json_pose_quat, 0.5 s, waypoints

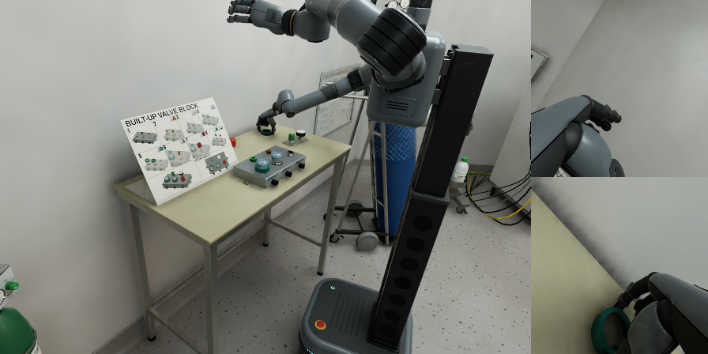R 661 -421 867, 0 -15 -99, 99 -16 2, 36, tips 16 10 123, 27 81 125, 6 44 75, -13 40 67. L 494 166 1439, 74 -64 -21, -67 -67 -33, 96, tips 17 13 122, 29 -106 123, 6 -107 125, -18 -107 121. Base. Camera 31 1163 1493, 32 -82 -47, -92 -39 5
{"right": {"position": [0.661, -0.421, 0.867], "rotation": [0.056, 0.760, 0.646, -0.047], "gripper": 0.036, "thumb": [0.016, 0.010, 0.123], "index": [0.027, 0.081, 0.125], "middle": [0.006, 0.044, 0.075], "ring": [-0.013, 0.040, 0.067]}, "left": {"position": [0.494, 0.166, 1.439], "rotation": [0.116, 0.674, -0.391, 0.617], "gripper": 0.096, "thumb": [0.017, 0.013, 0.122], "index": [0.029, -0.106, 0.123], "middle": [0.006, -0.107, 0.125], "ring": [-0.018, -0.107, 0.121]}, "base": [0.000, 0.000, 0.000]}

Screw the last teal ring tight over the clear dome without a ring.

{"right": {"gripper": 0.019, "thumb": [0.017, 0.023, 0.123], "index": [0.026, 0.068, 0.124], "middle": [0.006, 0.044, 0.070], "ring": [-0.013, 0.040, 0.062]}, "left": {"position": [0.494, 0.165, 1.439]}}
